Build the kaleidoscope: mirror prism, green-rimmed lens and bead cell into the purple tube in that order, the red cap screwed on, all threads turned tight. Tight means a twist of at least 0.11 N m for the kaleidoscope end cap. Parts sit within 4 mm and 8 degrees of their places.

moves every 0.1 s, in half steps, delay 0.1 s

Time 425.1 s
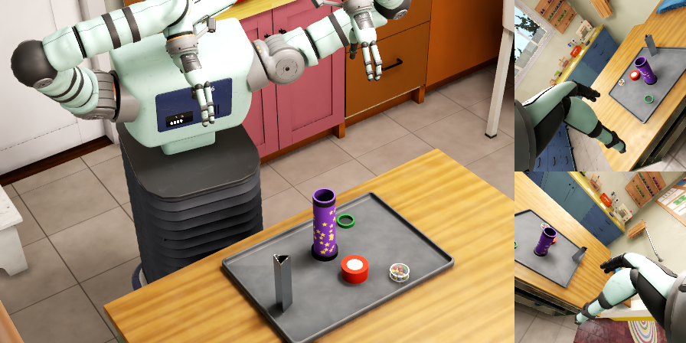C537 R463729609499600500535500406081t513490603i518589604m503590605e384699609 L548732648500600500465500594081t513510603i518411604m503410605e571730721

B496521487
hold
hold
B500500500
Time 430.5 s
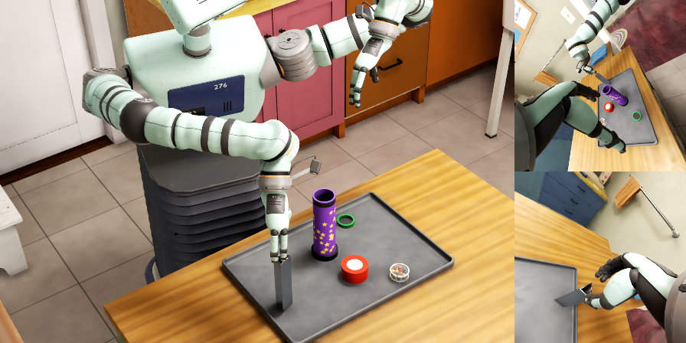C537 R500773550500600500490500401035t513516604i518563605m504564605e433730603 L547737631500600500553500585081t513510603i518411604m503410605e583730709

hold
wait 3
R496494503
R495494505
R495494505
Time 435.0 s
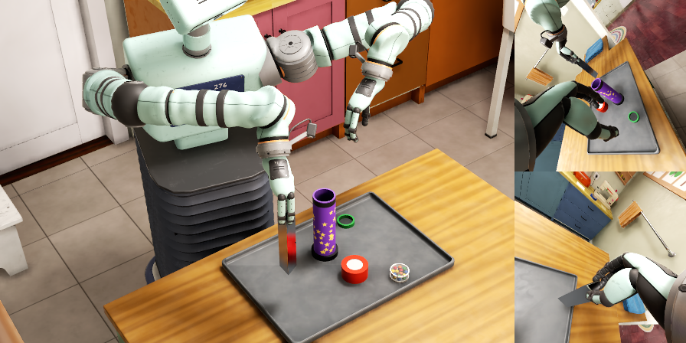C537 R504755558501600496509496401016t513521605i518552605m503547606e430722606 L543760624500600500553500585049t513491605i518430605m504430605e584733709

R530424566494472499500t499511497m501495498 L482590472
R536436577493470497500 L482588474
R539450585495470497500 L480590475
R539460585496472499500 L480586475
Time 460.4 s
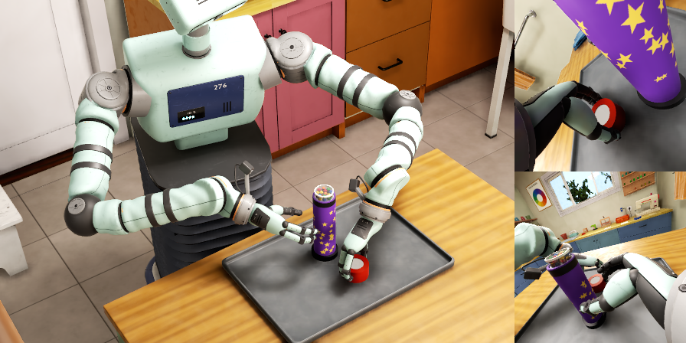C537 R513787584583543535539500408060t513503605i518575605m503575606e395786599 L537807571500600500560500580053t513496605i518431606m503429605e572769659

Lt500485499i500507499m500504500
Lt500484499i500509499m500505500
L498490502500498500500t501484499i499511499m500506500e497490494
L498480502500494500500i499512499m500507499
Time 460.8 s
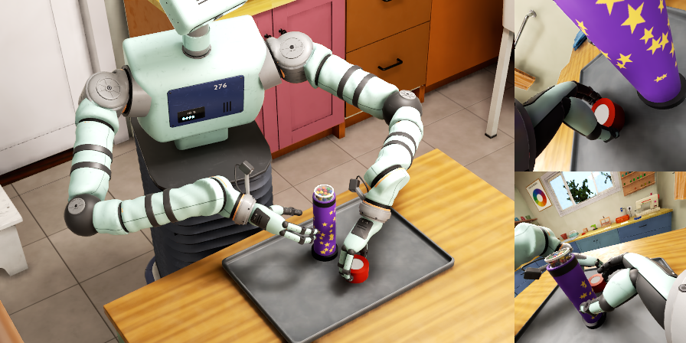C537 R513787584583543535539500408060t513503605i518575605m503575606e395786599 L537807571500600500560500580050t513493605i518431605m503430605e572769659

L496462503500490498500
L497444505500484500500i500511499
L497442505500476500500
L497456505500468500500
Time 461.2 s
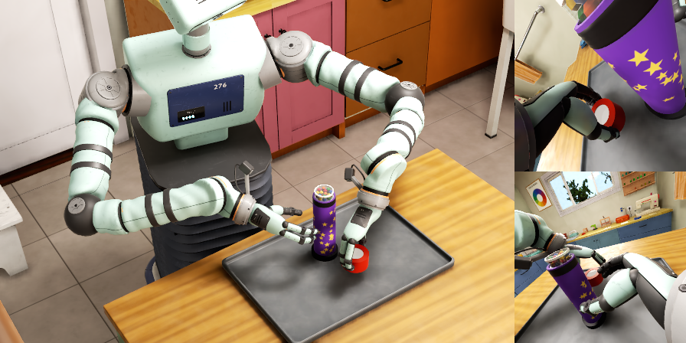C537 R513787584583543535539500408060t513503605i518575605m503575606e395786599 L537798572500600500552500585049t513493605i518432605m503431605e573763660

L495464505500464500500
L495462507500464500500
L495456507500464500500
L493454507500462500500
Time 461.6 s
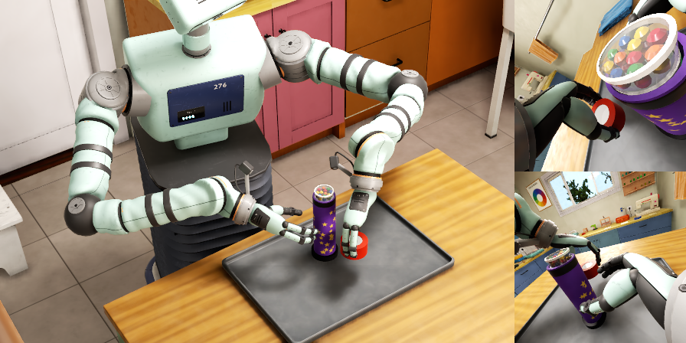C537 R513787584583543535539500408060t513503605i518575605m503575606e395786599 L536790572500600500527500596049t513493605i518432605m503431605e574757661

L493452507500462500500
L493454507500462500500
L493454507500462500500
L493454507500462500500
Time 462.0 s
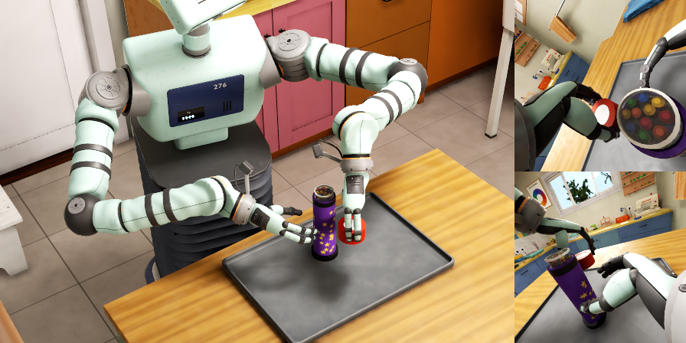C537 R513787584583543535539500408060t513503605i518575605m503575606e395786599 L535781574500600500499500600049t513493605i518432605m503431605e574749661

L493454507500464500500
L493456507500464500500
L493460509500462500500
L491462509500462500500
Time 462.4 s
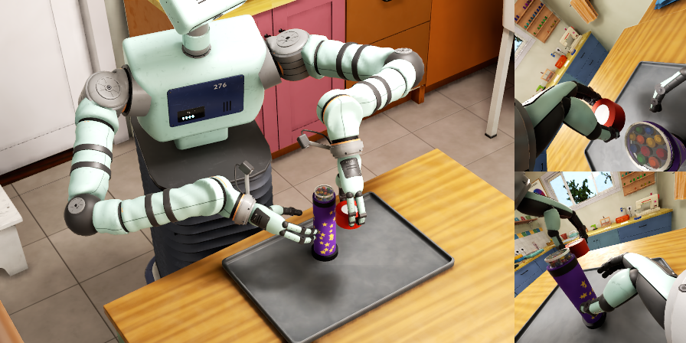C537 R513787584583543535539500408060t513503605i518575605m503575606e395786599 L534772575500600500471500596049t513493605i518432605m503431605e571741659

L491464509500462498500
L491468509500462498500
L490468512500464500500
L486466516500464500500
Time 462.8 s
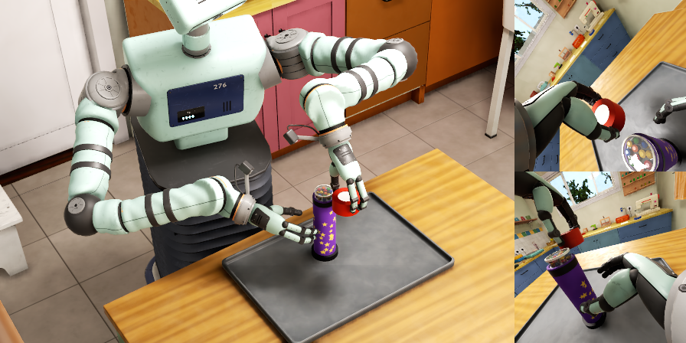C537 R513787584583543535539500408060t513503605i518575605m503575606e395786599 L533765577500600500445500583049t513493605i518432605m503431605e566733656

L483468521502462500500
L478472526502462500500
L474478530500462500500
L473488533500462500500
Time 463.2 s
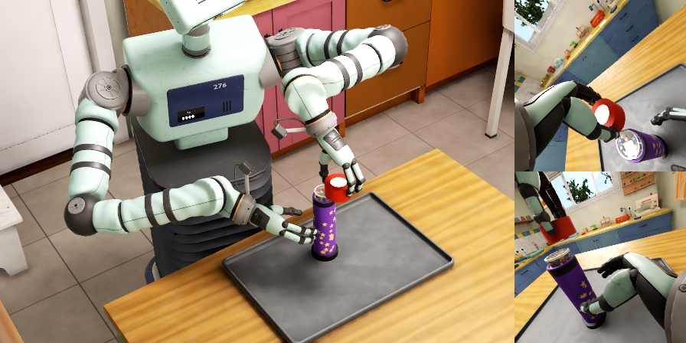C537 R513787584583543535539500408060t513503605i518575605m503575606e395786599 L529759581500600500423500564049t513493605i518432605m503431605e560724654

L478494530500464500500
L483498523500468500500
L487502518500472500500
L486508516500478500500
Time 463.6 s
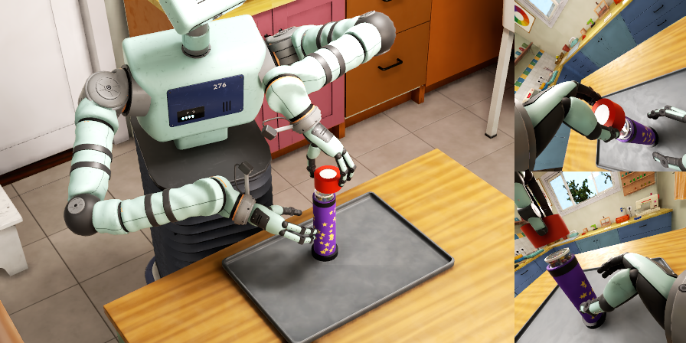C537 R513787584583543535539500408060t513503605i518575605m503575606e395786599 L525759587500600500409500543049t513493605i518432605m503431605e553715654

L488510514500482500500
L493508509500488500500
L497504505500494500500
hold
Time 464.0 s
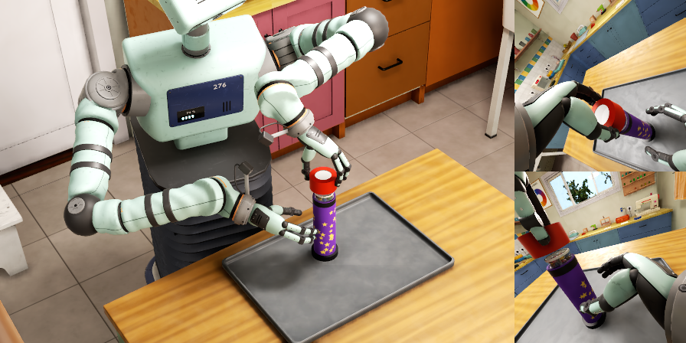C537 R513787584583543535539500408060t513503605i518575605m503575606e395786599 L523761589500600500405500532049t513493605i518432605m503431605e550712653

hold
R509502507 L502502502504500501500
R518506511502500500500 L502510500
R524510514 L502516500
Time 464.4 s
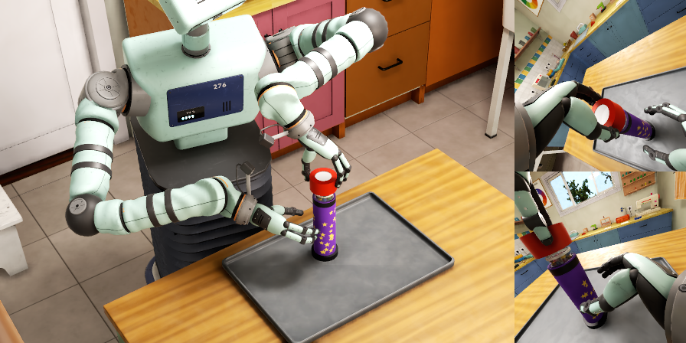C537 R514788585583542535539500408060t513503605i518575605m503575606e396786599 L523762588500600502405499531049t513493605i518432605m503431605e549712653

R529512516 L500516502502500500500
R526512514 L501512504
R522510513 L499510504
R516506512 L498508502
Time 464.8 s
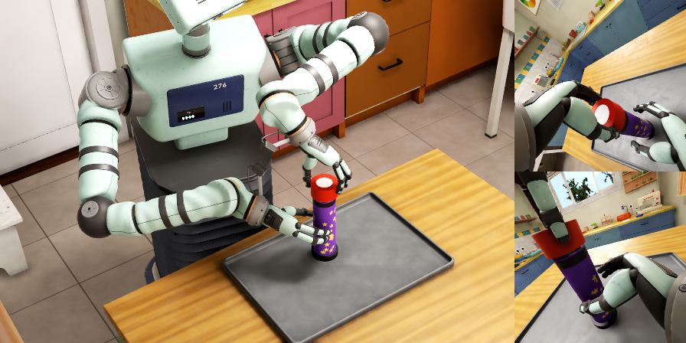C537 R520791588583542536539500408060t513503605i518575605m503575606e401789600 L523766588500600503405499531049t513493605i518432605m503431605e550714651

R511502506 L498506502
L498506502t502484499i499510499m501506499
L498506502
L498504502
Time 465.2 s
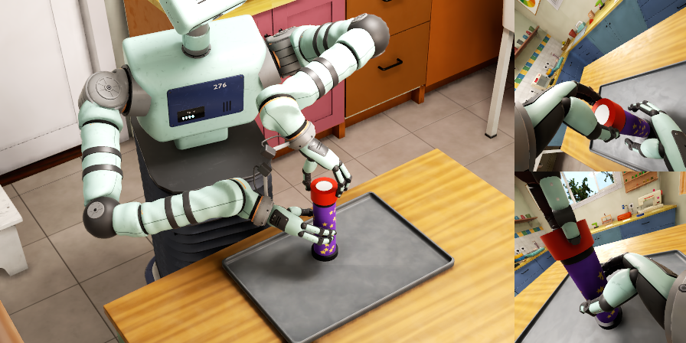C537 R522792588583542536539500408060t513503605i518575605m503575606e404790601 L523768588500600503405499531049t513493605i518432605m503431605e550715651

hold
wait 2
Rt500505500i500496500m500495500
hold
Ri500496500m500495500
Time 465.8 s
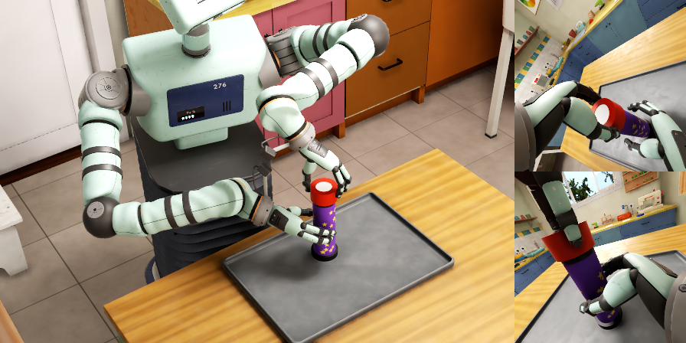C537 R522792588583542536539500408059t513503605i518575605m503575606e404790601 L523769588500600503405499531049t514494605i518432605m504432605e550715651

Rt500504500i500496500m500495500
Rt500504500i500496500m500495500
Rt500504500i500495500m500495500
Rt500504500i500495500m500494500
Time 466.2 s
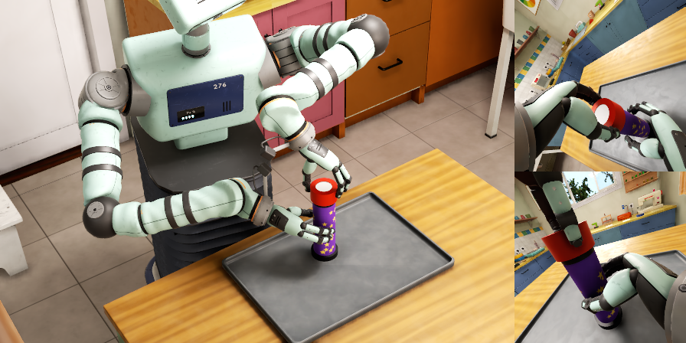C537 R522792588583542536539500408047t513509605i518569605m504568606e404790601 L523769588500600503405499531049t514494605i518432605m504432605e550715651

Rt500504500i500495500m500499500
Rt500502500i500499500
Rt500508499i500496499m500497499
Rt501513498i500492498m500494498
Rt501515498i500490498
R498498502500498500500t501515498i500489499m500493499 L500498502500514500500
R498498502500492500500t501515498m500493499 L498498502500536500500
